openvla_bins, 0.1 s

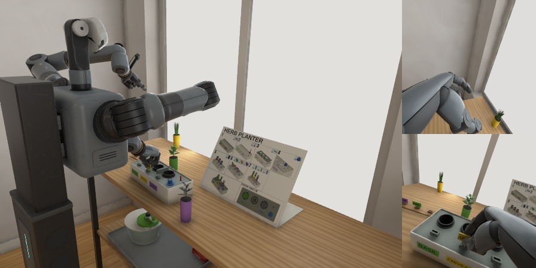R -237 135 1263, -15 77 62, 79 -29 55, 1, tips 17 38 124, 24 55 125, 6 56 125, -13 41 61. L -317 -243 1455, 53 56 64, 64 24 -73, 41, tips 17 -7 124, 27 -85 125, 6 -44 74, -13 -40 67. Camera 616, 3 -96 -29

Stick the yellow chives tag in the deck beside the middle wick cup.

128 130 129 128 128 128 0 128 128 128 128 128 128 128 128 128 128 128 128 128 128 128 128 128 128 108 128 128 128 128 128 128 128 128 128 128 128 128
